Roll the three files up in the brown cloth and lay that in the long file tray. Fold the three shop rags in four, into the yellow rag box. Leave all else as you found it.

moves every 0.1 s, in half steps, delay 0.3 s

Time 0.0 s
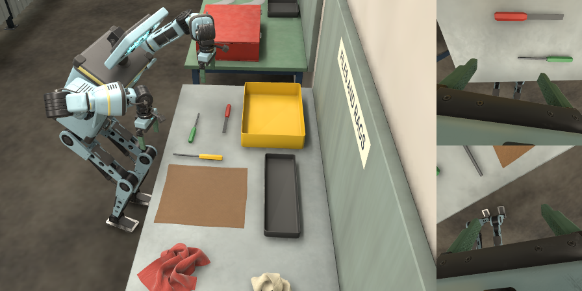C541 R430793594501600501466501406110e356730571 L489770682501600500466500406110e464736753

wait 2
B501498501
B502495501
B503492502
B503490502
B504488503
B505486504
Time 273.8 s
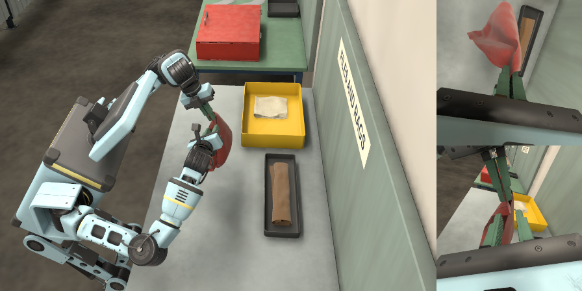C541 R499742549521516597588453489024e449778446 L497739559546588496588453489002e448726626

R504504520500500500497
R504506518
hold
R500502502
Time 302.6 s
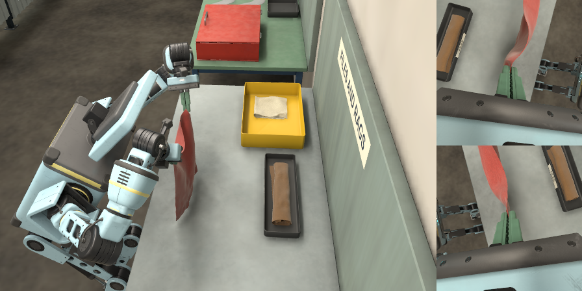C541 R467740504520582554598487483002e423744426 L473740571511582444401513500001e450751653

hold
hold
hold
hold
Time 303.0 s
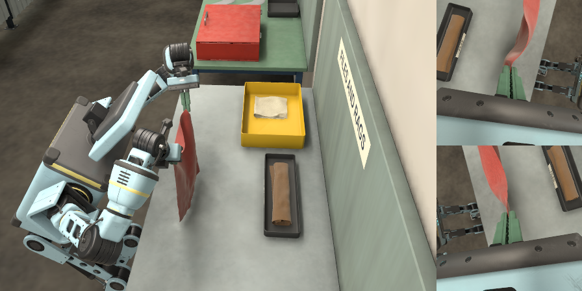C541 R467740504520582554598487483002e423744426 L473740571511582444401513500001e450751653

hold
hold
hold
hold
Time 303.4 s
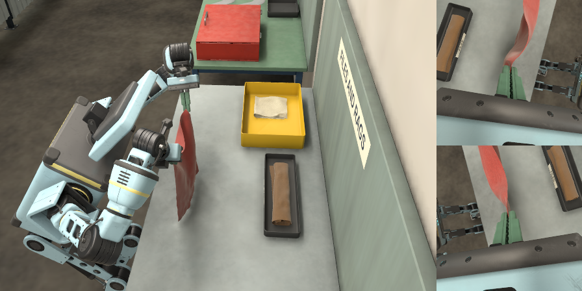C541 R467740504520582554598487483002e423744426 L473740571511582444401513500001e450751653

hold
R502502500 L502502500
R508510498 L507510503502500500500
R511518495496502501500 L513518503504500499500
R515520495 L517520502504500499500
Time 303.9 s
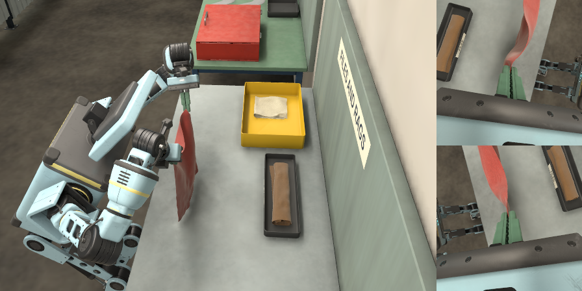C541 R468740504520582554598487483002e423744426 L473741571511582444401513500001e450751653

R520518496496500499500 L519518502506500499500
R524516497491500498500 L523516501508498498500
R528514496487502497500 L529514500509496496500
R532512495487504495500 L533514499511496494500
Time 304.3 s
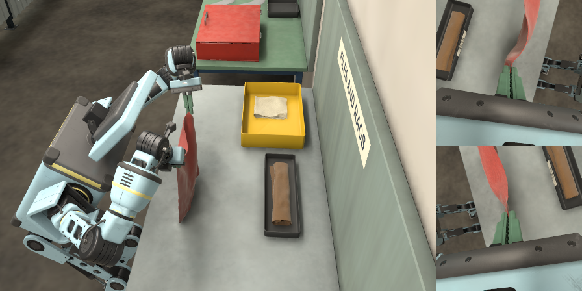C541 R471744503520583551598487483002e424746426 L477745571511584447401513501001e451752653

R534512497489504494500 L534512499512498491500
R538512496489504494500 L536514498513498493500
R542516495487504495500e512490518 L540516497513496493500
R546522494485504495500e513490520 L547522498515496493500
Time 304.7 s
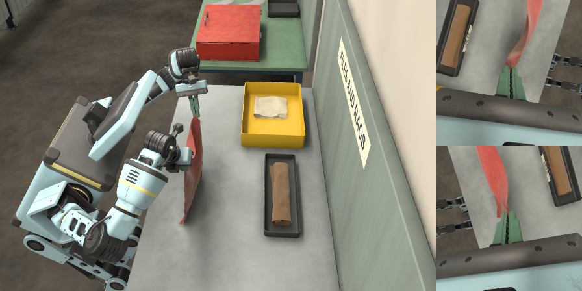C541 R478747502524587543597482483002e427745429 L484748571516587454402518500001e453751650

R548528494483502496500 L549530499517498492500
R552536495483502496500 L553538499517498492500e508498482
R556544494482502494500 L557544498516498490500
R560552495483502496500 L561550497514498491500
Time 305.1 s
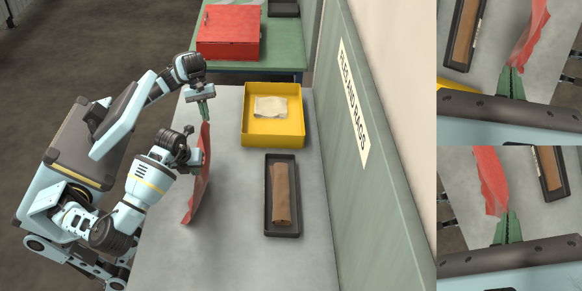C541 R488752501527591532596477483002e430744433 L494753570521591464403523500001e455751645

R564556494485502495500 L563556496513498493500
R562560494487502495500 L563562496513498495500
R558562493487502497500e520516518 L561562497513498495500
R554562494491502496500e518516515 L554562496509498494500
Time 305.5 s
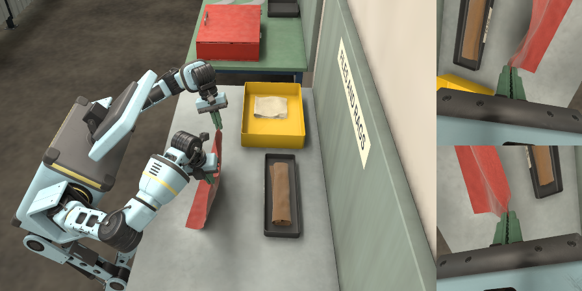C541 R501763499530593520595472485002e436746439 L507763570527593475404528502001e458753640

R548560496495500495500 L549560497505500495500
R544560496497500497500 L545560498503500495500
R540554497497500497500 L538556498503500495500
R532544497497500497500 L531544499
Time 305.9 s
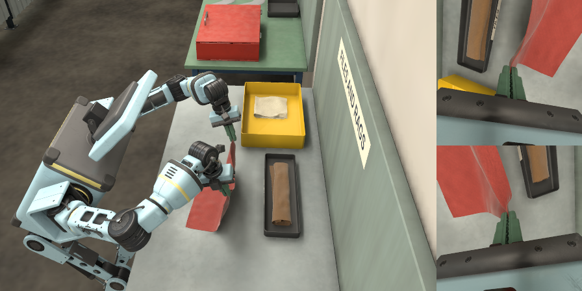C541 R513777498533594513594469486002e441751442 L519777569530594482405531503001e462758636

R518530498497502497500 L518530500501498496500
R502512498497502495500 L502514500501498494500
R486500501499500494500 L486500501501500494500e492494518
R472496502501500494500e482494475 L470496503501500494500
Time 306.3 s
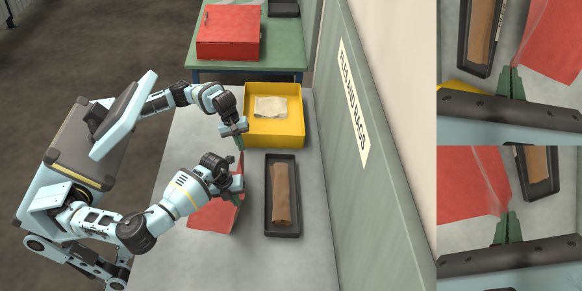C541 R520787497535593510593467487002e444756443 L526787568533593484406534503001e463763635

R462496502501502494500 L460496503499500494500
R455496502499502494500 L456496504499500494500
R454502504499500494500 L456500504499498496500
R456504504501500494500 L456504504501498494500
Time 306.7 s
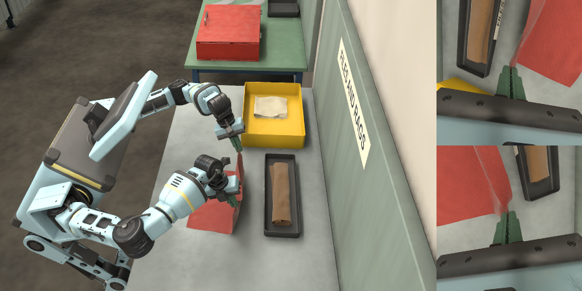C541 R514787498540591510591462486002e440755439 L520787569538591484408539503001e461762640

R456510504501502494500 L456510504500500492500
R452518504498502492500 L452518504498500492500
R450526505498500492500e477504472 L450526505498498492500
R447534503500500492500e478506474 L447534503500498492500
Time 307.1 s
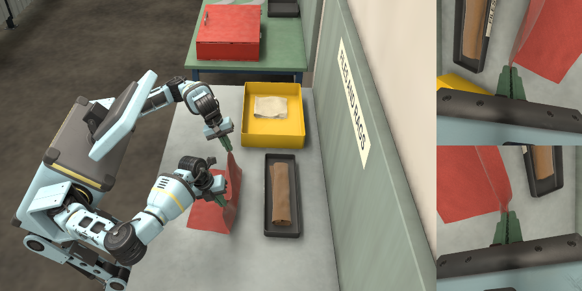C541 R504788498544589509589457486002e436755433 L510788570543589484410544502001e459764647

R449536503500502492500 L449536503501500494500
R470522503 L470522503499500496500
R490508500500500498500 L490510502
hold
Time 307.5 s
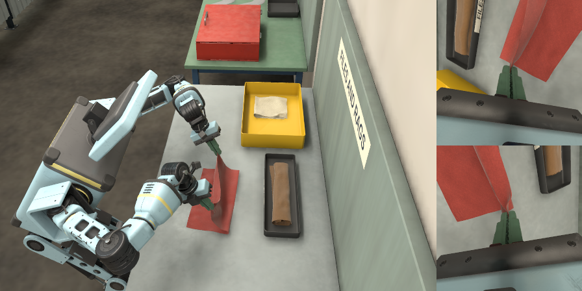C541 R493794499550586508586451485002e431757427 L499795571548586484413549501001e456767653

hold
R500500500
hold
L500498500
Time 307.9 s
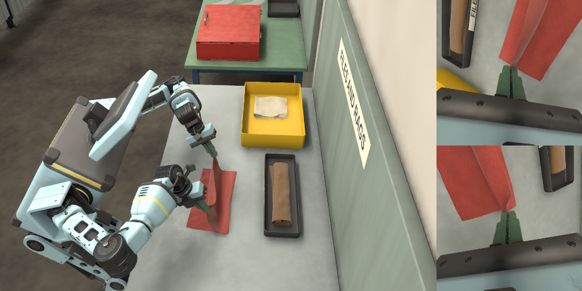C541 R492795499551586508585450485002e431758426 L498796571549586483413549501001e455768654

L502498498
hold
L500500500
hold
hold
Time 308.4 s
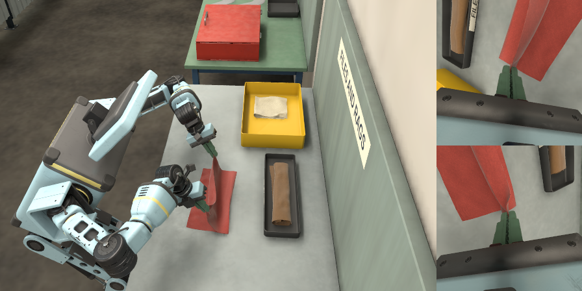C541 R492795500551586508586450485002e431758426 L498796571549586483413549501001e455767653

hold
R504498499500500502500 L504496499
R522480499499500506500 L526480498501502504500
R540464497500502508500 L549462497502506510500
R549462497502504510500 L559462497501506512500
R549470497502504510500 L561470497500506510500
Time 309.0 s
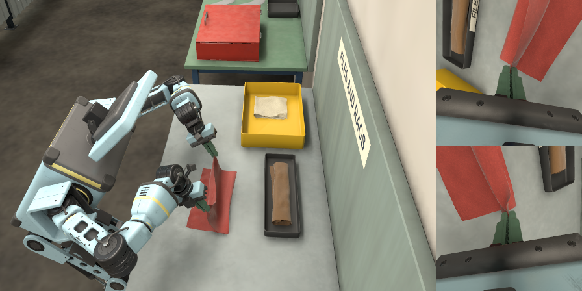C541 R494794499549587508587452485002e432757427 L500794571548586483412548501001e456767652

R547478500500504510500 L565478496502506508500
R545484498500506508500e522486534 L567484496501508506500e516486460
R545490498502506508500e519488533 L565490496501508506500
R544494496502506508500 L560494495502508508500
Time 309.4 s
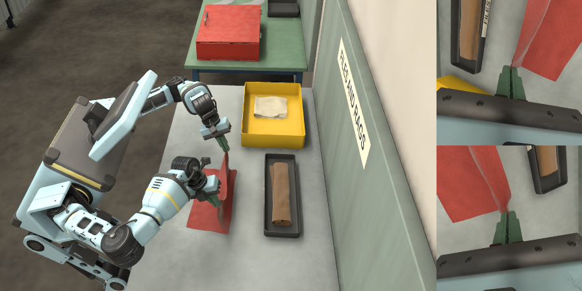C541 R504787499542590507590460482002e437754434 L514787570539591482409540506001e460764644

R546504494501504506500 L556506494501504506500
R548514494501500504500 L550514493501502504500
R541518493501500504500 L540518495501500504500
R530514495 L528516496
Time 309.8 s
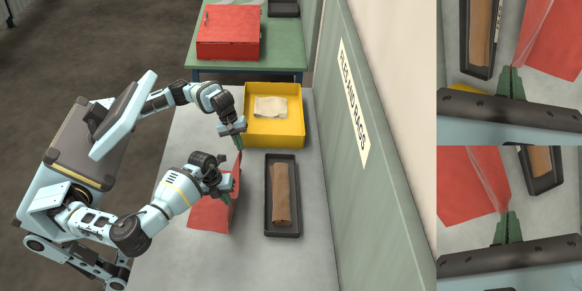C541 R514786498537593507591466478002e441753441 L527786568532593481407535512001e463762634

R508506498500500498500 L508508498498500498500
R486500503501500494500 L488500501497500495500
R470496505502502491500 L471494506496498493500
R460494505502502491500 L461494509494498493500
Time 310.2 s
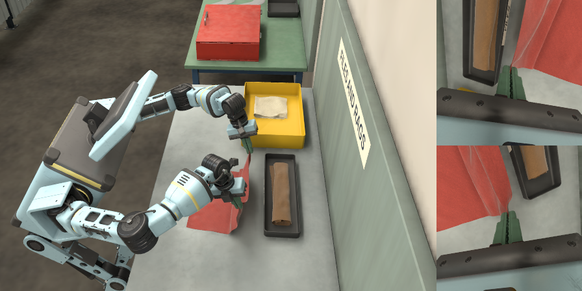C541 R521789497535593507592467479002e444756444 L533789567531593481406533512001e465764630

R456496506503502493500e477492468 L455496508495500495500e481502545
R454498506503500493500 L455498508497500495500e481498545
R454502506503500493500 L455502510496500493500
R456510506502502491500 L457510508496498493500
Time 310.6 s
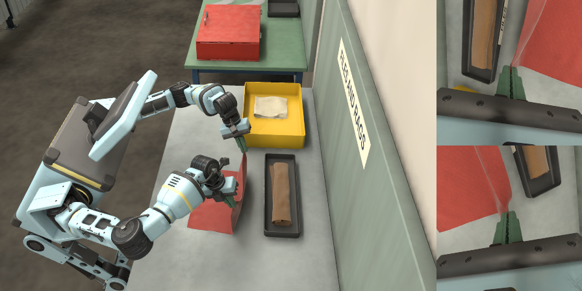C541 R513788498541591508589461477002e440755438 L525788569536591478408539510001e462765639

R457520508502502491500 L455518508494498493500
R453528508500502492500 L453526508494498493500
R451532509500502492500 L451534509496498493500
R452534506502502491500 L453536508496500493500
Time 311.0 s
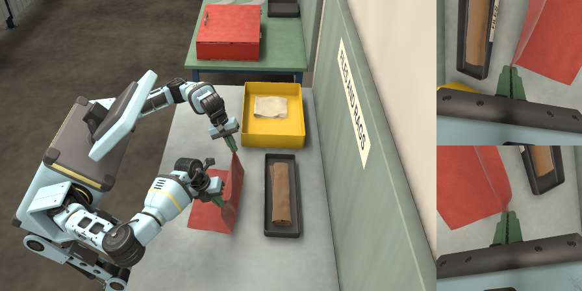C541 R503790500547588509586456476002e435756431 L515790571542588476411544507001e458767649

R470522505 L471522506
R490508502 L490506502
hold
hold
